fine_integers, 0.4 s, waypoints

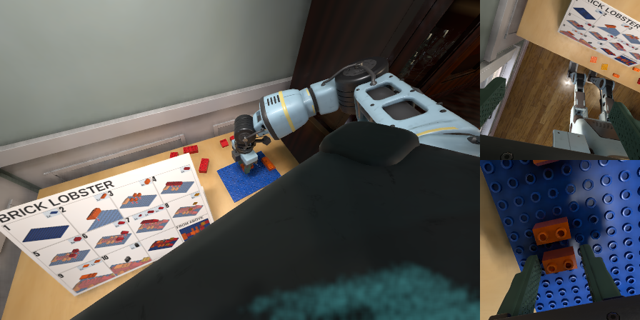R 462 -281 26, 0 0 -100, -100 10 0, 42. L 371 332 633, 0 0 -100, 0 -100 0, 110. Base. Head -35 54. Camera 150 -42 611, 48 -34 -81, -58 -82 0
46201,-28107,2584,21072,-23269,1,4230,37098,33240,63329,31407,5,27,11000,0,0,0,-6135,9421

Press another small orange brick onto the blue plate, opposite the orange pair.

43996,-26553,7778,22523,-21893,9,5330,37082,33314,63388,31410,-7,4,11000,-2,-36,-4,-6105,9401
